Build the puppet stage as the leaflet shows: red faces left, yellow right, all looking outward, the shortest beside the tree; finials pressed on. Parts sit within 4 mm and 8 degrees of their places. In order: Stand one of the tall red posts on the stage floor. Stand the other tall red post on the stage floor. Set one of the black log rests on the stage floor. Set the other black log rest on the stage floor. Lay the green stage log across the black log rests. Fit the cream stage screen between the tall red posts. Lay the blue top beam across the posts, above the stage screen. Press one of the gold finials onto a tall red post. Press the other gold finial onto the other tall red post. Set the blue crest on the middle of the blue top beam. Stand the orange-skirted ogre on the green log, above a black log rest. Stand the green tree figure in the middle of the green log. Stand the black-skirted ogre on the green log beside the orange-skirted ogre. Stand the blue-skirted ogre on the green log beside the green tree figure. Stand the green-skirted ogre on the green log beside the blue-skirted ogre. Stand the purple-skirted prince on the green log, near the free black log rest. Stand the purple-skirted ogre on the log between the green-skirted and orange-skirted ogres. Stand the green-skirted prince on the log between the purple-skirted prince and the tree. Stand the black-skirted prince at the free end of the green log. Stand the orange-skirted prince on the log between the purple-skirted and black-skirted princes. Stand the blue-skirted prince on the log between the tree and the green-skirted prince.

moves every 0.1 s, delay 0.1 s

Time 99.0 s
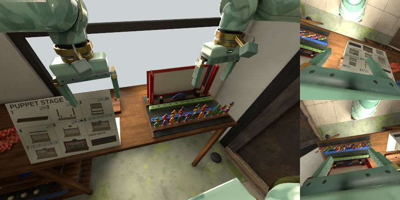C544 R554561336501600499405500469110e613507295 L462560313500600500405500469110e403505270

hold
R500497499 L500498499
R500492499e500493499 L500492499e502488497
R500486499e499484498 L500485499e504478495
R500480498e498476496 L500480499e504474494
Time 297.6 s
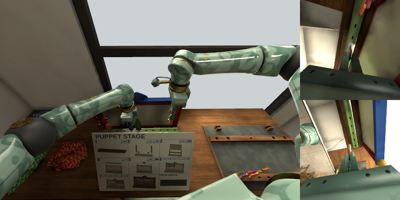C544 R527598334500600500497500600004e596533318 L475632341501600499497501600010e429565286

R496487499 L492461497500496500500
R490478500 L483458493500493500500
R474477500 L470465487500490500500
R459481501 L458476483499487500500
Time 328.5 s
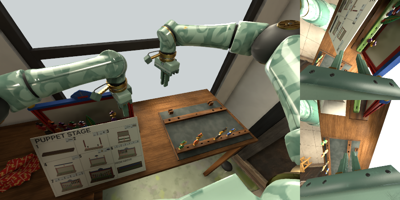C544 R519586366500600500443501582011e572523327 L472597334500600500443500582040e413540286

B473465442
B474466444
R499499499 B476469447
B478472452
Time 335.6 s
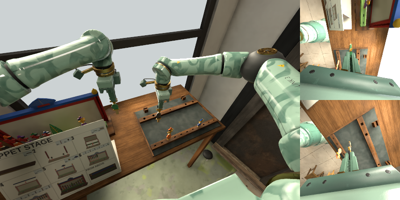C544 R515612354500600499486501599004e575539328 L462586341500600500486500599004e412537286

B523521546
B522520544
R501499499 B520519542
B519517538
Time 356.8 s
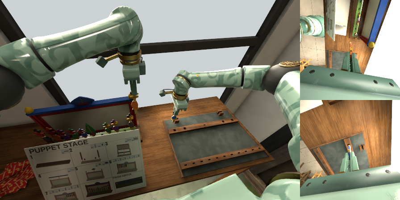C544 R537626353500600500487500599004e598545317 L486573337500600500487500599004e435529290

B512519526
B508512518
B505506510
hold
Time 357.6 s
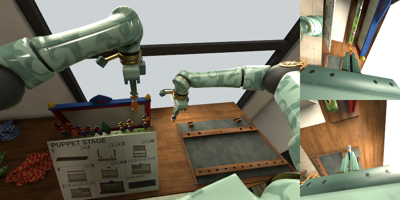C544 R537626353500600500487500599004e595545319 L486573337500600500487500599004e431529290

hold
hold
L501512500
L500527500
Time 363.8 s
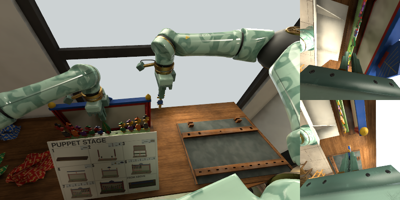C544 R509585344501600501487500599004e575525325 L443606331500600500487500599011e394551274

R451495483 L451496489
R451499483499500501500 L450496489
R451502483 L450496488
R451505483 L452496488
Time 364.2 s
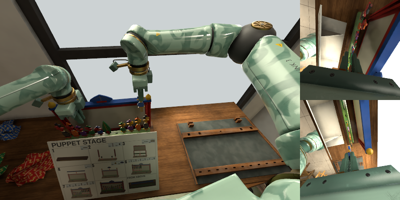C544 R489584338501600500487500599004e560524327 L423604327500600500487500599011e385551265

R452508483 L459497490
R453512484 L468498492
R456519486 L483498496
R459526487 L495499499
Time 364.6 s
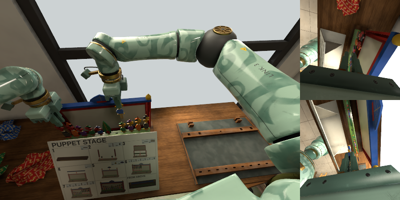C544 R468587331501600499487501599004e539527325 L405603322500600500487500599011e378550256

R466535489
R474540492
R485539496
R494533499
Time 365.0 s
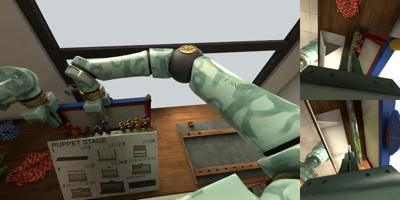C544 R452602326501600499487501599004e523536320 L404603322500600500487500599011e377550255

R499519500
hold
hold
hold
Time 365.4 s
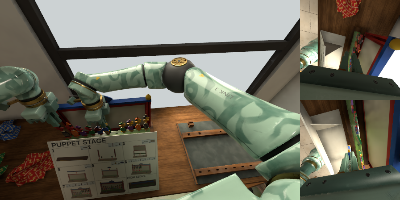C544 R450611325500600500487500599004e521542319 L404603322500600500487500599011e377550255

R505509507
R509518515
R512524520
R512526520
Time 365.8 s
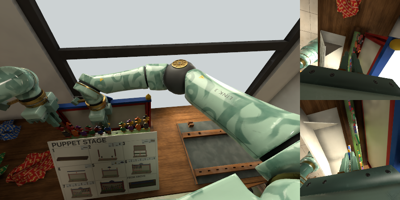C544 R452615328500600500487500599004e522545320 L404603322500600500487500599011e377550255

R508522513
R503515505
R501507500
R500502499
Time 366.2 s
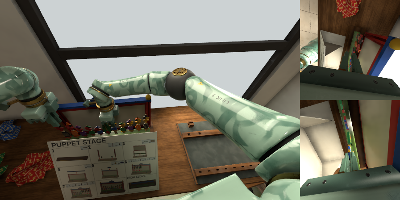C544 R455625334500600499487501599004e523550320 L404603322500600500487500599011e377550255

hold
hold
R500499500500500499500
R500500501
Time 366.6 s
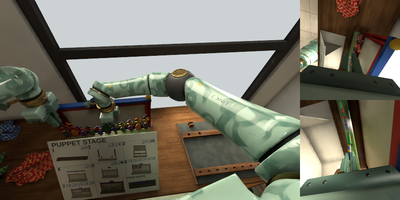C544 R455625334500600500487500599004e523551320 L404603322500600500487500599011e377550255

R499501502
R500501502
R500501502
R500502503500501500500
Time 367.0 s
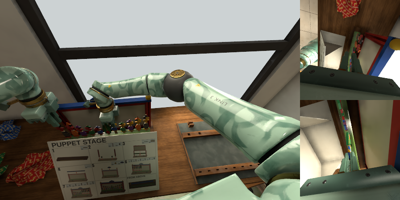C544 R455626335501600500487501599004e522551319 L404603322500600500487500599011e377550255

R500502503
R500503501
R500504500
R500504500
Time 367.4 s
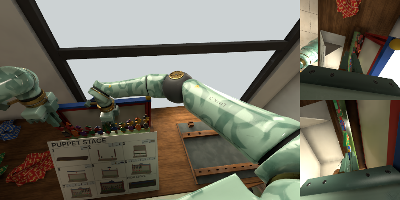C544 R455627336501600499488501599004e522552319 L404603322500600500487500599011e377550255

R500504500
R500505499
R501505499
R501505499
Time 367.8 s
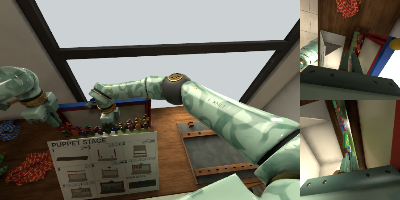C544 R455630336501600499488501599004e521554318 L404603322500600500487500599011e377550255

R500505500
R500505500
R500504499
hold
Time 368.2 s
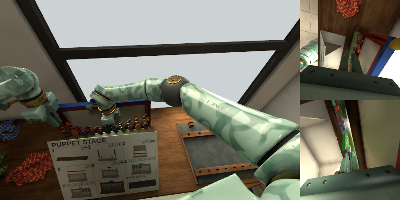C544 R455632336501600499488501599004e521555318 L404603322500600500487500599011e377550255

R501501500
hold
hold
R500500500
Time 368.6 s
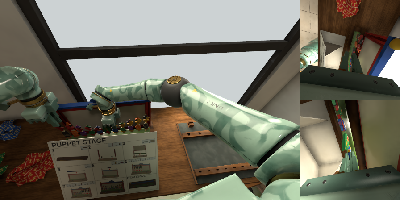C544 R455632336501600499488501599004e521555318 L404603322500600500487500599011e377550255

hold
hold
hold
R500500500500500500510
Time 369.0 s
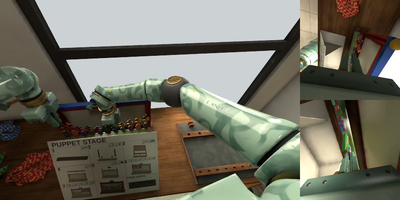C544 R455632336501600499488501599004e520555318 L404603322500600500487500599011e377550255

R500500500500500500506
hold
R501499499
hold
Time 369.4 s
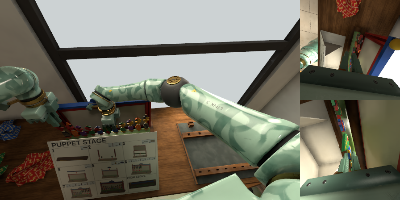C544 R455632336501600499488501599010e521555317 L404603322500600500487500599011e377550255

hold
hold
hold
R500497500500500500530 L500498498500500500529
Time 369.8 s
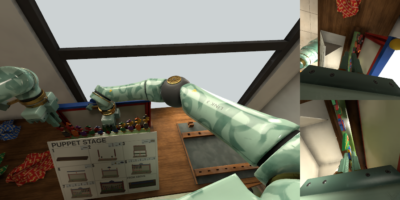C544 R455632336501600499488501599010e521555318 L404603322500600500487500599011e377550255

R500487500 L498492489
R501474498 L496485479
R503463492 L494479469
R506456487 L492474462
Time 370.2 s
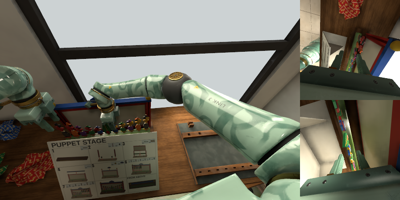C544 R455626336501600499488501599040e522551319 L403600317500600500487500599040e375548251

R510456480 L491472459
R513458475500500500500 L492473460
R515460472 L493477466
R515461470 L495482474
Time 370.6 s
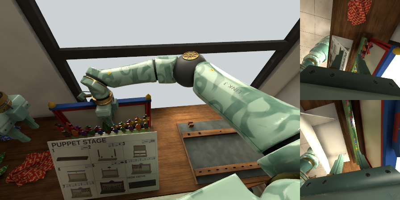C544 R459607328500600500488500599040e529538323 L399588301500600501487499599040e368541236

R515462470 L497490486
R515463470
R513469474
R510476480
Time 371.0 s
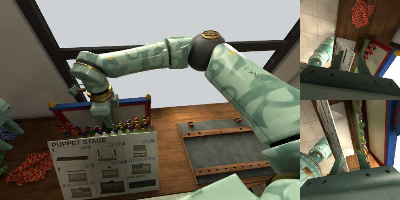C544 R465590315500600500488500599040e536527325 L397584294500600500487500599040e366539229

R506486489 L500499499
hold
R500500499500500500500
hold
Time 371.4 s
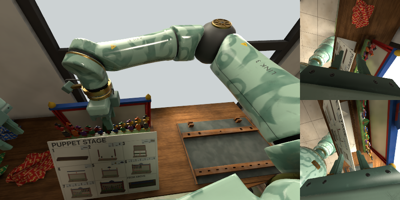C544 R468584310500600500488500599040e538523325 L397584294500600500487500599040e366539229

hold
L502507512
L504515525
R501500501 L506522536
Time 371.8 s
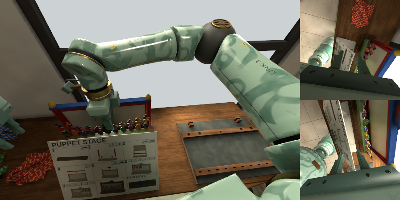C544 R468584310500600500488500599040e538523325 L398585296500600500487500599040e367540232

L507526543
L507527544
L507527544501501500500
L507529543
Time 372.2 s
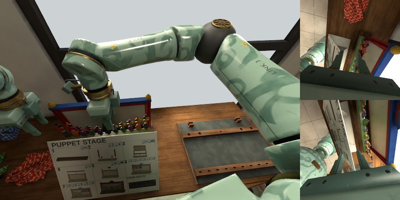C544 R468584310500600500488500599040e538523324 L400596313500600499487501599040e372545247

L506532539
L504537526501500500500
L502540511
L500532502
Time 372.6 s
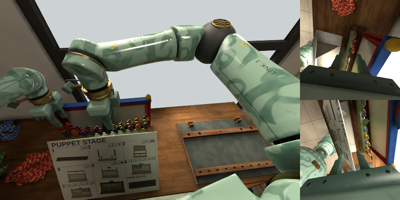C544 R468584310500600500488500599040e538523324 L402610329501600499488501599040e382554260

L500520500
L501510500
hold
hold
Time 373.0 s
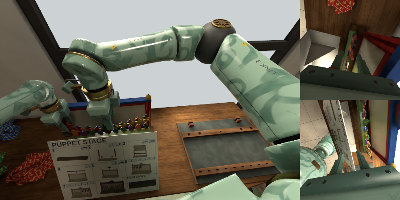C544 R468584310500600500488500599040e538523324 L403621330501600500488501599040e384560261

hold
L499499500
hold
hold
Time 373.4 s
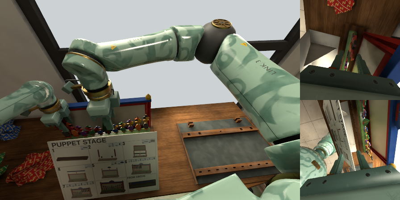C544 R468584310500600500488500599040e538523324 L402620330501600500488500599040e384559261

L500499500
hold
hold
L500499500500500500460
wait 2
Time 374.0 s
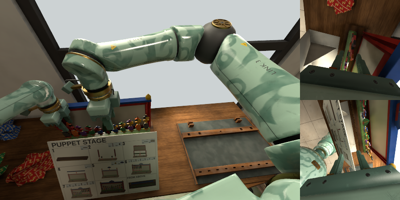C544 R468584310500600500488500599040e538523324 L402620330501600500488500599008e384559261

hold
hold
L501500499
L501501499
hold
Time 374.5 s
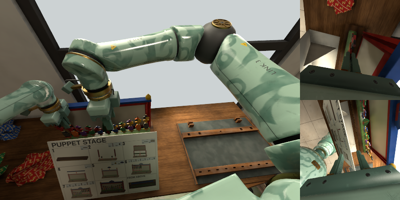C544 R468584310500600500488500599040e538523324 L402620330501600500488500599004e384559261

hold
L500501500500500500510
L500501500500500500507
hold
L500499499
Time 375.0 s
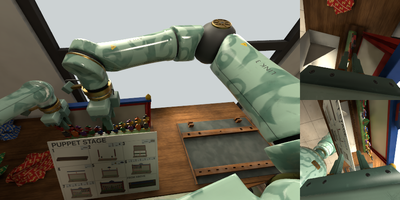C544 R468584310500600500488500599040e538523324 L402621330500600500488500599013e384560261

hold
hold
hold
L500498500500500500529
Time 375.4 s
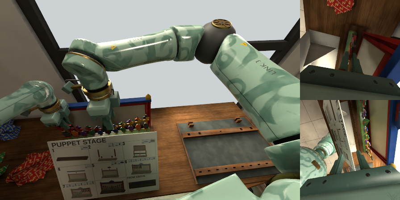C544 R468584310500600500488500599040e538523324 L402620330501600500488500599011e384560261

L501488500
L502476500
L508468500
L515469501
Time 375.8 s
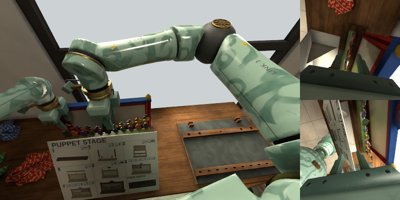C544 R468584310500600500488500599040e538523324 L403613330500600500488500599040e383555261

L522491502
L525516503
L517531502
L506534500
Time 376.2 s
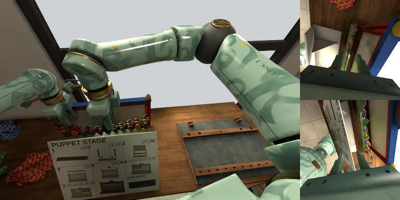C544 R468584310500600500488500599040e538523324 L411611331500600500488500599040e385555264

L501526499
L500516499
L500508499
hold
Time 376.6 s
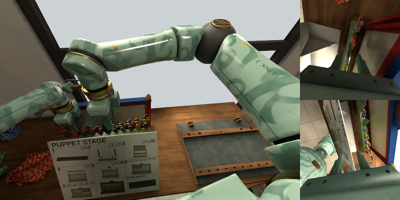C544 R468584310500600500488500599040e538523324 L413623331501600500488500599040e387561264

hold
L500499500
L500499500500499500460
hold
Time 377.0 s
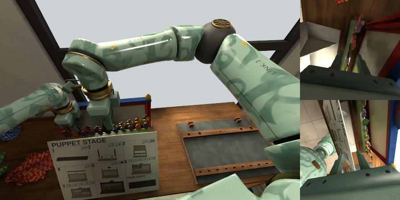C544 R468584310500600500488500599040e538523324 L413624332501600500487500599023e387562264

hold
L500501500
hold
hold
hold
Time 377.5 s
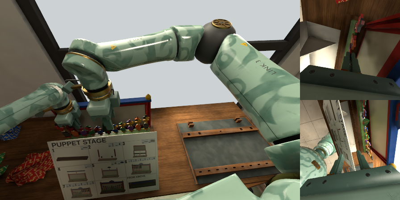C544 R468584310500600500488500599040e538523325 L413624332501600500487500599004e387562264

L500501499500501500510
L500501499500501500507
hold
hold
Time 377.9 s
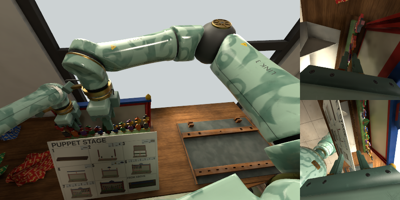C544 R468584310500600500488500599040e538523324 L413624331501600500488500599011e387562264

hold
hold
L501488500500500500529
L501474499
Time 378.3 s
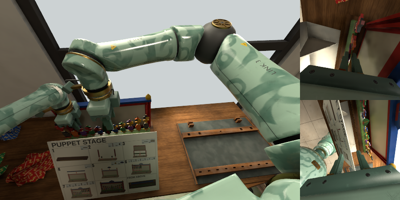C544 R468584310500600500488500599040e538523324 L413624331501600500488501599016e387562264

L499464495
L498459490
L496460481
L494463472
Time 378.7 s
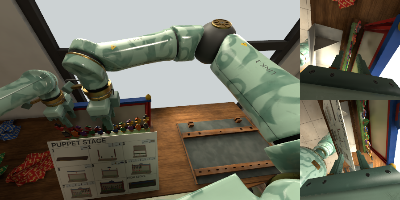C544 R468584310500600500488500599040e538523324 L412607328500600500488500599040e384554263

L493466467
L492467466
L492467466
L493468467
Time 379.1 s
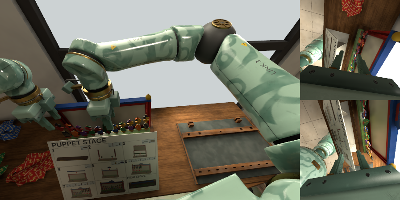C544 R468584310500600500488500599040e538523324 L409592314500600501488500599040e375545252

L494473471
L496480478
L498489488499499500500
hold
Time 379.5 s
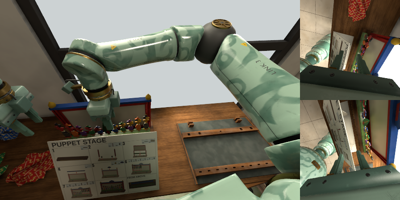C544 R468584310500600500488500599040e538523325 L406582303500600500488500599040e370538242

hold
hold
hold
hold
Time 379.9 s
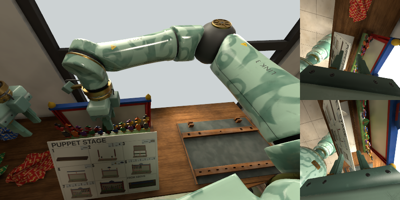C544 R468584310500600500488500599040e538523324 L406582303500600500487500599040e370538242

hold
hold
hold
hold
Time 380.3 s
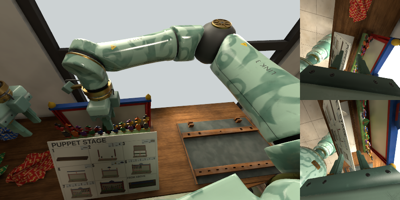C544 R468584310500600500488500599040e538523324 L406582303500600500487500599040e370538242

hold
hold
hold
hold
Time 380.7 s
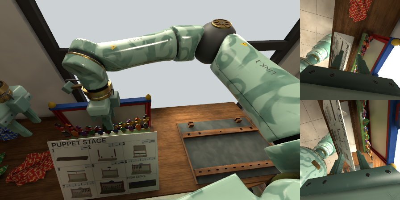C544 R468584310500600500488500599040e538523324 L406582303500600500487500599040e370538242

done
